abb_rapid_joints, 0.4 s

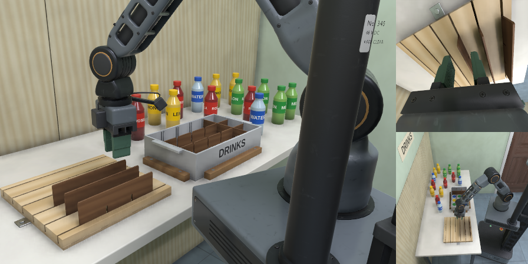R joints -38 30 110 -1 40 -59, 402 267 101, 1 0 -100, -99 -14 -1, 32. Torso joints 503. Base. Camera -290 445 388, 83 -45 -33, -47 -88 4
MoveAbsJ [-38.1,29.8,109.6,-0.5,40.4,-59.5], vmax, fine, tool0;
g_MoveTo 32.4;
Set_torso [503.1];
Set_base [0.0,0.0,0.0];

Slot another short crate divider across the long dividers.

MoveAbsJ [-45.8,33.9,104.1,-0.3,41.7,-64.8], vmax, fine, tool0;
